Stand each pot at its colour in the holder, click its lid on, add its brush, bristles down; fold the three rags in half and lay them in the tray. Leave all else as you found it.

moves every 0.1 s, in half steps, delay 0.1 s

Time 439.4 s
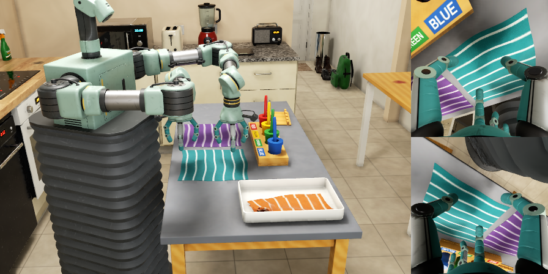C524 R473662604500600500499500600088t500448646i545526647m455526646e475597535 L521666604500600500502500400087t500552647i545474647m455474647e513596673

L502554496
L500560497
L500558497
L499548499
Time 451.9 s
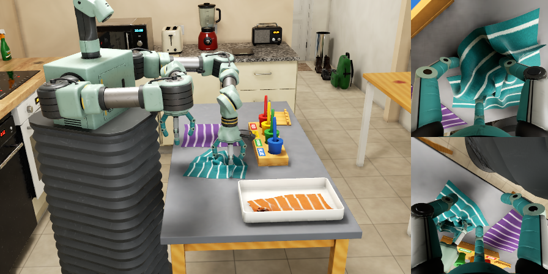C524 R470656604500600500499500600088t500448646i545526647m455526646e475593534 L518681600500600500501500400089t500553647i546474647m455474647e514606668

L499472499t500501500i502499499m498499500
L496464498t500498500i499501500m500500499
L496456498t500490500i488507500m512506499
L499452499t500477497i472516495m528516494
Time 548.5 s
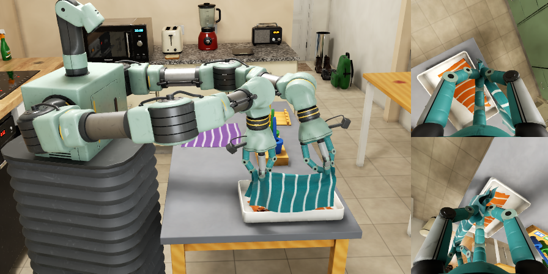C524 R536643497508600501498500600000t500491643i504505641m494505642e479580450 L583643504529589466502464407000t500510644i505496641m494497642e514593573

R515548478 L515548484
R506556497 L506554500
R499556517497500500500 L498556515500500497500
R496554534496500498500 L496552531503500497500
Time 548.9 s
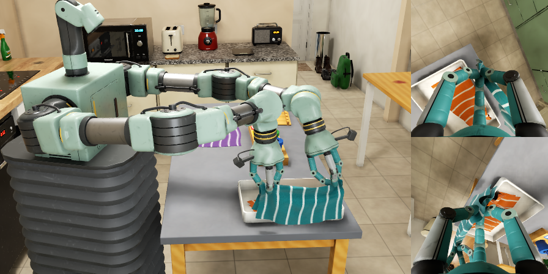C524 R539652495508600500499500600000t500491643i504505641m494505642e480586450 L585652502531589465501463407000t500510644i505496641m494497642e513599569

R496548549494500500500 L494546541506500497500
R496544558493502498500 L493540546507500499500
R494540562 L495538548508500500500
R494538562494500500500 L495538548
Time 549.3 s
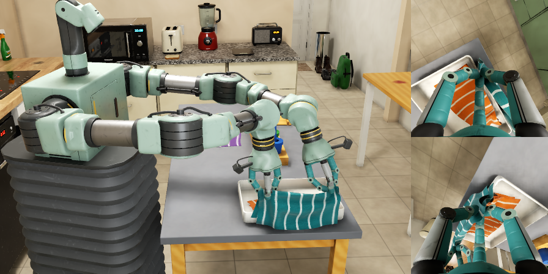C524 R539660504508600497499503600000t500491643i504505641m494505642e483591457 L585660509531590469501467406000t500510644i505496641m494497642e514602575

R496534561494500500500 L495534551508500500500
R496532561494500500500 L495530551
R497530562 L496528552507500499500
R495528563496500498500 L495528554507500499500
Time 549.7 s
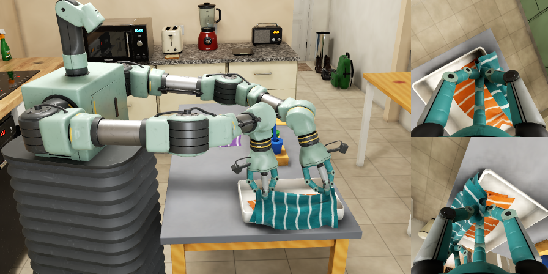C524 R539666514508599494499506600000t500491643i504505641m494504642e486594467 L585666517531591472501470404000t500510644i505496641m494497642e515605582

R495526563494500497500 L493526552508500500500
R494526562493500498500 L493524552508500500500
R496524558 L496522549
R495522554496500498500 L496520547506500500500
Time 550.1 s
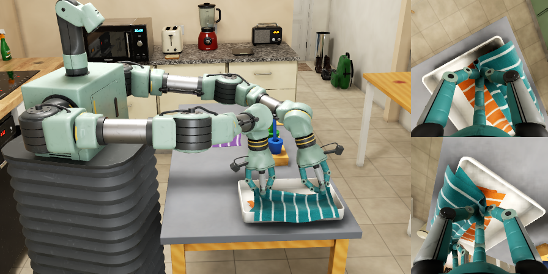C524 R539671525509599491499510600000t500491643i504505641m494504642e487597478 L585671526531592476501475403000t500510644i505496641m494497642e515606588

R495520548497500500500 L495520542506500500500
R494520544 L494518538506500500500
R495518539 L495518537
R497516538499500499500 L495516537504500499500
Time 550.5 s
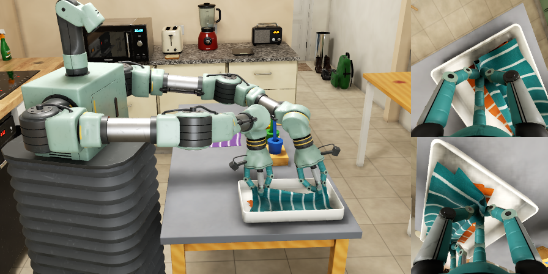C524 R538675532508599489499511599000t500491643i504505641m494504642e488601487 L585675534531593479501477403000t500510644i505496641m494497642e514608593

R495516537 L497516532504500499500
R494512532499500499500 L496512528
R496506520 L498506518
hold
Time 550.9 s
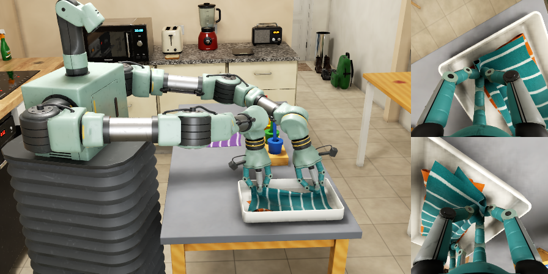C524 R538678538509599488499512599000t500491643i504505641m494504642e487603494 L585678539531593480501479402000t500510644i505496641m494497642e514609597

L497498500
R496498498
hold
hold
